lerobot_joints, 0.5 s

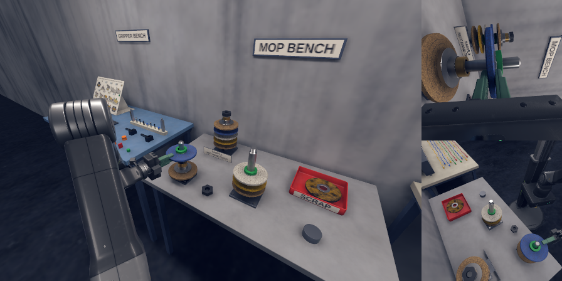R joints 8 46 85 79 -77 43, 565 -297 153, 16 -99 -1, 0 -1 100, 11. Torso joints 346. Camera -94 -53 633, 71 -51 -50, -58 -81 0
{"j1.pos": 7.8, "j2.pos": 46.5, "j3.pos": 84.6, "j4.pos": 78.9, "j5.pos": -77.0, "j6.pos": 42.6, "grip.pos": 10, "t1.pos": 345.9}

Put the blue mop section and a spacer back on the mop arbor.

{"j1.pos": 9.0, "j2.pos": 34.8, "j3.pos": 83.8, "j4.pos": 80.8, "j5.pos": -74.1, "j6.pos": 30.1, "grip.pos": 0, "t1.pos": 345.9}
